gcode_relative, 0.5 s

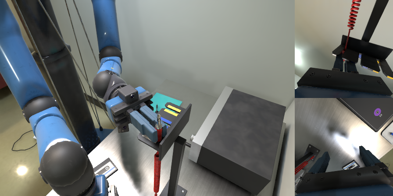R 549 -353 133, 6 0 -100, -68 -73 -4, 94. L 634 -214 370, 94 -32 12, 32 95 0, 11. Camera 754 -402 653, -44 60 -67, 82 58 -2

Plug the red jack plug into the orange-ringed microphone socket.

T1 G91 G1 X0.0 Y0.1 Z0.0
T2 G91 G1 X-28.5 Y-0.5 Z12.2 A0.0 B0.0 C0.0 S0.2
